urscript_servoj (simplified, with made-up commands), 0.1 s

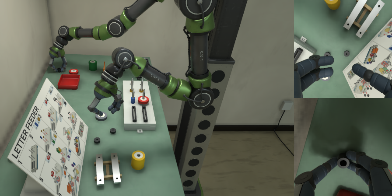R joints 22 37 43 37 -58 114, 686 -399 21, 0 0 -100, -86 -51 0, 15, tips 0 -18 145, 12 15 147, -12 13 147. L joints 0 -20 141 -21 -86 -152, 362 258 177, 0 0 -100, 84 54 0, 32, tips 0 25 130, 12 -24 131, -12 -24 131. Torso joints 681. Base. Camera 324 1027 773, -13 -82 -55, -99 9 9
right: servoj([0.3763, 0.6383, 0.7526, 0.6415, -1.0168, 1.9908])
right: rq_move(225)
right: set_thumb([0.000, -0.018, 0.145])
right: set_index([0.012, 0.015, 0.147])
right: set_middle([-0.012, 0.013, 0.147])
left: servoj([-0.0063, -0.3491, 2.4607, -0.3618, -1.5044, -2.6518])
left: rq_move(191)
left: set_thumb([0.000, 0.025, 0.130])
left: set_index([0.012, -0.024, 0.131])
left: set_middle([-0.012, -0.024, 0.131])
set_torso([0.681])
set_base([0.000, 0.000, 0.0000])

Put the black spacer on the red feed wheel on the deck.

right: servoj([0.3683, 0.5125, 1.0255, 0.6204, -1.1813, 2.0190])
right: rq_move(255)
right: set_thumb([0.000, -0.017, 0.145])
right: set_index([0.012, 0.014, 0.147])
right: set_middle([-0.012, 0.010, 0.146])
left: servoj([-0.0057, -0.3505, 2.4622, -0.3613, -1.5039, -2.6522])
left: rq_move(190)
left: set_index([0.012, -0.025, 0.131])
set_base([0.000, 0.000, 0.0001])
